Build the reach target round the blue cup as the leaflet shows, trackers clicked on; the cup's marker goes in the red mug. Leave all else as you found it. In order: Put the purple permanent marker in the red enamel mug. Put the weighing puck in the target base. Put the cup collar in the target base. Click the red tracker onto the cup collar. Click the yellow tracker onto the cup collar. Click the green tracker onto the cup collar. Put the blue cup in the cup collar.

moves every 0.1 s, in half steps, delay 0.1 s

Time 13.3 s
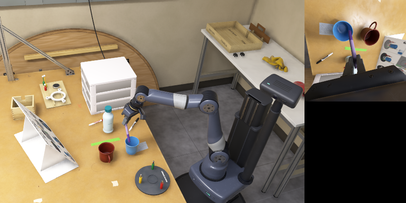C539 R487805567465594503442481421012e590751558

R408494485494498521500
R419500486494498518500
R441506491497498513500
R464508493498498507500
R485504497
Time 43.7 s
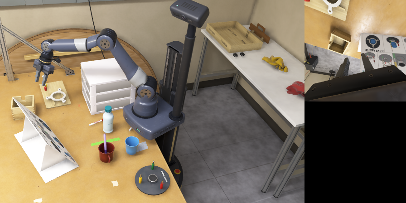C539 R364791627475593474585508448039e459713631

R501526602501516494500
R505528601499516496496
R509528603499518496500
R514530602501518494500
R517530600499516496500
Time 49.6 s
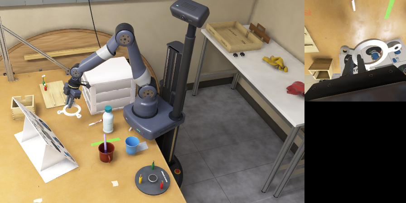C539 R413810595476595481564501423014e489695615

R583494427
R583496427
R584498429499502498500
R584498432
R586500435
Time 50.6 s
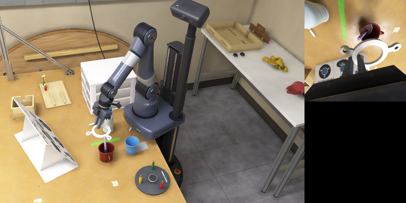C539 R460810558475595481563501422014e511690610

R593512440
R594514441
R594516444
R594518444499502496500
R595520446
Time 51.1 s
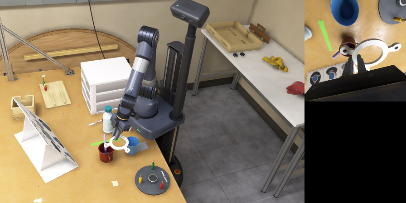C539 R482813544474595482562502422014e514691604

R595522448
R596524450
R594526451
R594532454499502498500
R592536458
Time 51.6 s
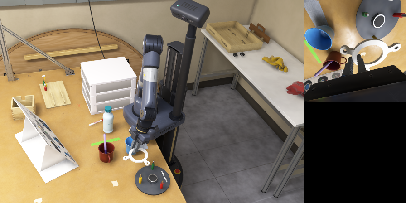C539 R508819530475595482561501421014e521695590

R585544465
R570550472
R541550484
R513540494
R500524500
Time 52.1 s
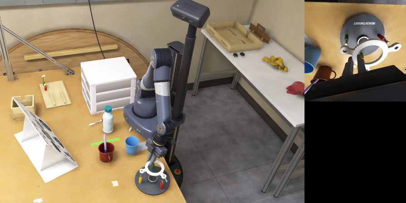C539 R528831522474595482560501420014e532703574

hold
hold
hold
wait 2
R496498501
hold
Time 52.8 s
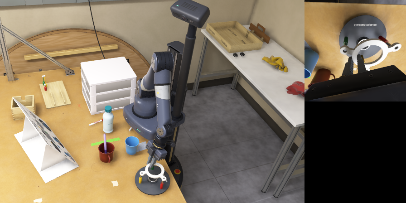C539 R528834521475595481561500420014e532704572

hold
hold
R497504503501504502500
R495508504501506502500
R497510503
R498510501500502500500
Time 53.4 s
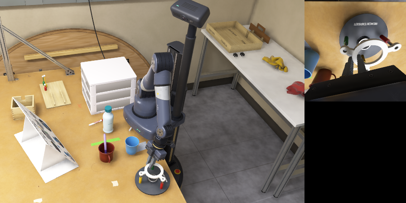C539 R527836522474595483558501419014e532705570

R498510501
R498508501
R498506501
hold
hold
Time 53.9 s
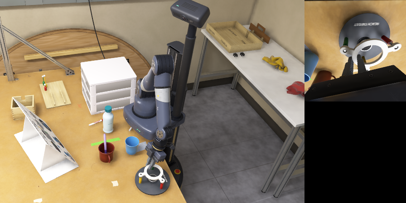C539 R527838522474595483558501419014e533707569

R500498503
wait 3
R500498503
hold
hold
R498508501
R500518503
R500522503
R500518503
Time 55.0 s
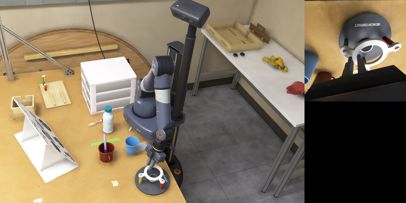C539 R527840522474595483558501419014e533708567

R500510503
hold
R498504501
hold
R498504501500500500517
hold
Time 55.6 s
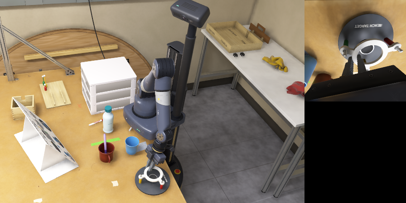C539 R527842522474595483558501419014e534709566

hold
hold
hold
hold
R503482503
R505464506
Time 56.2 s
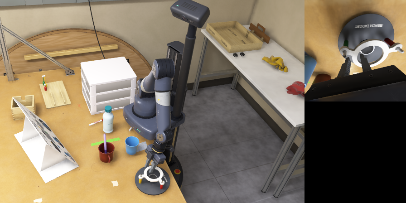C539 R527843522473595483558501419031e534710565

R509444508
R504432512
R474436529500504500500
R440448546500510500500
R419462553500512500500
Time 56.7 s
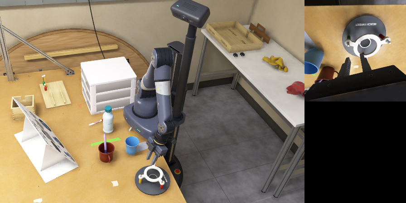C539 R524827527473595483556501417031e528698582

R412468554500512500500
R412474554501514502500
R410478558501516502497
R409480559500516500500
R407482560498516501500
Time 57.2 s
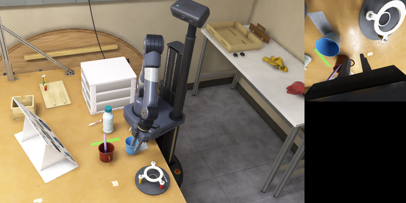C539 R501820541472595487545501411028e518692597

R409484559500516503500
R407486560501516502500
R407488560501518502500
R410490561500518503500
R410492563500518503500
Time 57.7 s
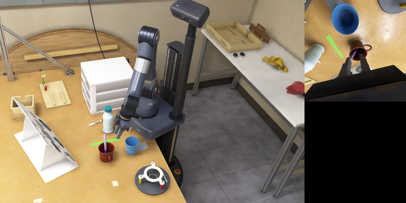C539 R477816557470595491531501405028e513690608

R409494566501518502500
R409496566503518503500
R412498566501520504500
R413500568500520503500
R413500571501518502500
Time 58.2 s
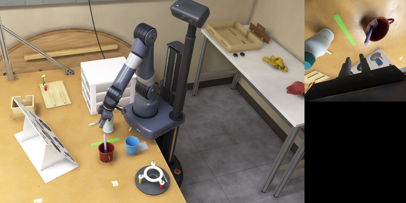C539 R453815575468595496514500401028e508691611

R416502571501518502500
R416502571501520502500
R416504574501520502500
R417506575501520502497
R420508576501518502497
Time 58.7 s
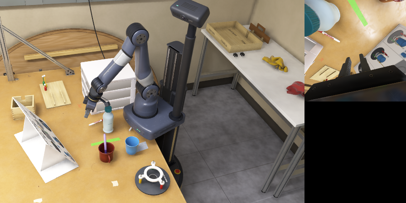C539 R431816594468595501496500400027e496693612

R421508577501518502500
R422510579501518502500
R424510578501518502500
R425510579501518502500
R426512581501518502500
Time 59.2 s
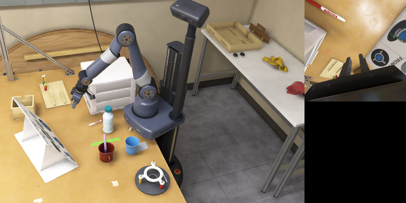C539 R411818615468595507480500402025e481698617

R428512579501518502500
R426512581501518502500
R429514581501518502500
R432514581501516502500
R432514584501516502500
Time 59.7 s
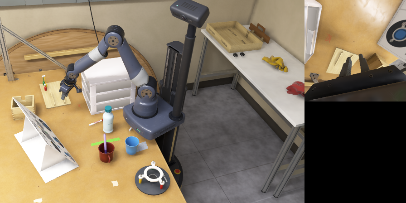C539 R391822636470594512464501407025e466707626

R433514583500516503500
R435514582500514503500
R436514580501514502500
R438516582501516502500
R436518583501514502500
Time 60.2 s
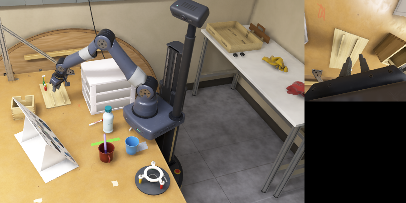C539 R373826659471594517451500413025e453719636

R437518585501514502500
R439520581501514502500
R444522577501512502500
R449526567501510502500
R466530543
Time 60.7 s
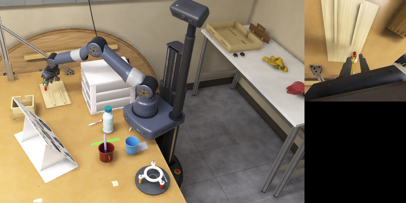C539 R356832681473594520440500420025e442739646

R482532520
R495518504
R500504500
hold
hold
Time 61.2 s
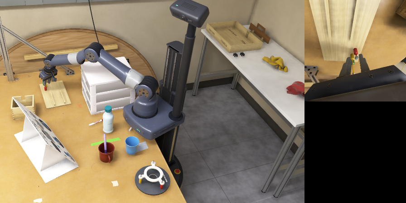C539 R352838685473594521439500421025e440745648

hold
hold
R503498497
R505498496
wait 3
R497512503
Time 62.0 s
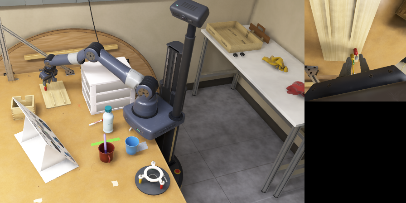C539 R353838685473594521439500421025e440744648

R491530508
R486546511
R486552511
R489544509
R494526505
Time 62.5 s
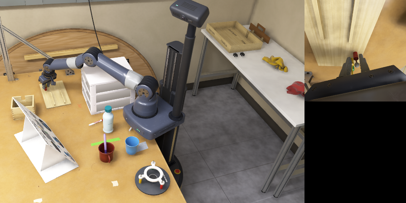C539 R349849687473594521439500421025e437756650

R497510503
hold
hold
R502496499500500500475
hold
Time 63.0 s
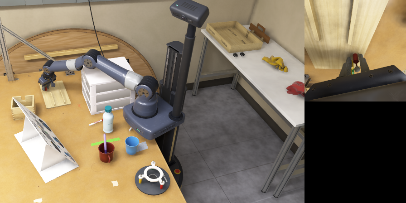C539 R348851688473594521439500421022e436758650

hold
hold
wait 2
R503482500
R503462497
R506442492500498500500
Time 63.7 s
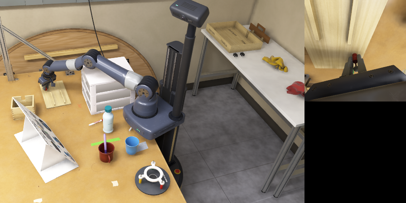C539 R348848688473594521439500421015e437755650

R513434481500496500500
R532440453500488500500
R552450424500480500500
R563460407500476500500
R567464402499478498500
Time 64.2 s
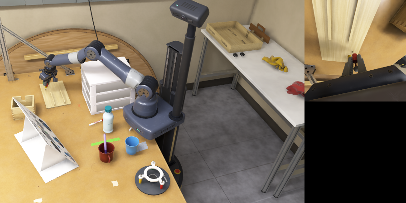C539 R357834676470594518449500414015e445732642

R568468400499480498500
R568472400499480498500
R568474400499480498500
R570474402500482500500
R572476402500482500500
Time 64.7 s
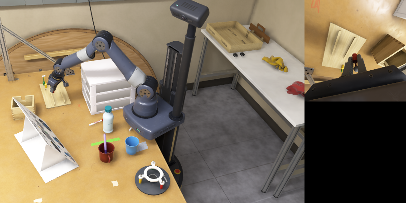C539 R375826648468594512466500406015e459713630

R574478401499480498500
R574478401499480498500
R575480402499482498500
R575482405499482498500
R576482407499480498500
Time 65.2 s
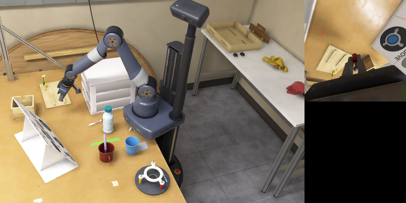C539 R396820622466594506483500401015e474701619

R579484407500478500500
R581486406500476500500
R582486407499476498500
R583486406499476498500
R585488408499476498500
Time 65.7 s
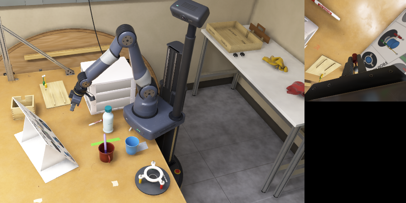C539 R418816597466594499505501400015e491694611

R584490410499474498500
R589492410499472498500
R590494411499472498500
R591494413499470498500
R593494414499468498500
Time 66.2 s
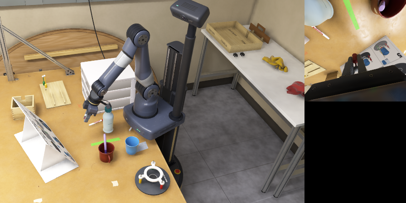C539 R442813573467594491529501404015e504691609

R595498414499466498500
R595498414499466498500
R595500417499466498500
R596500419499464498500
R599502419499462498500
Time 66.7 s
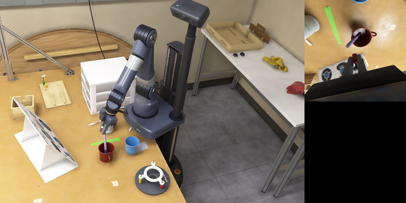C539 R467813551471594481557501418015e512691606

R601504418500460497500
R599506422500460497500
R600506423497460497500
R604508425499458498500
R604508425499456498500
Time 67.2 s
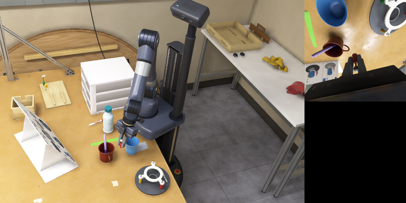C539 R495814530480594472583501445015e516693597

R606512427499454498500
R604514431500454497500
R601516433500456497500
R600516436499456498500
R598520440499454498500
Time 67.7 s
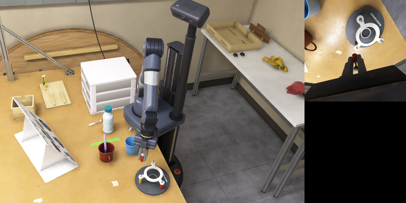C539 R522818512494594467599501483015e523697583

R594526444500454500500
R583536450500460500500
R568546460499468498500
R541548477499480498500
R514540491
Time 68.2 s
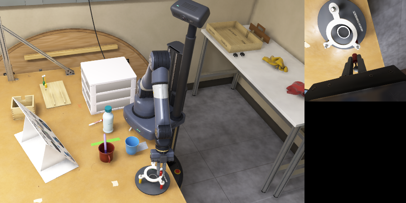C539 R543826500505594467599501517015e530705571

R499522498
hold
hold
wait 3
R497500503
hold
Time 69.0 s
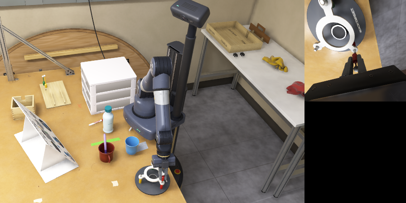C539 R545832499506594467598501520015e531708567

hold
hold
R503500503
R503504503
R501508502497506500500
R501510502497512500500
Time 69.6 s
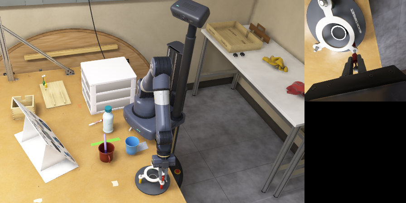C539 R545833499506594467598501520015e531708566

R500510503500514500500
R498510501500514500500
R498506501500516500500
R498498501500516500500
hold
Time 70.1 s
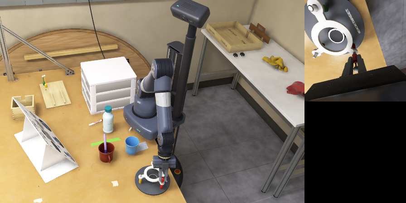C539 R545835499501594466600501506015e533709565

R498498501
hold
hold
R498510501
R498520501
R498524501
